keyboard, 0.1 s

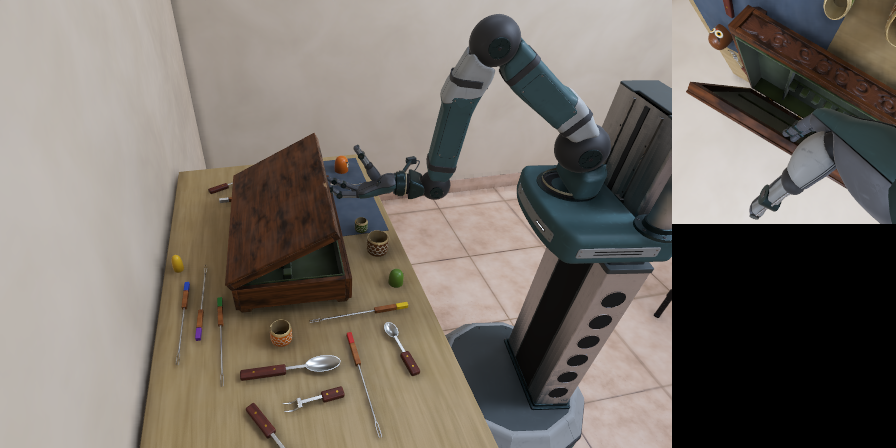R 20 590 960, -79 -59 16, -61 79 -10, 96, tips 15 -12 123, 21 102 126, 3 105 126. Base. Camera 842, 0 63 78, 100 0 0

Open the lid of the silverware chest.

> a14 r19 s2
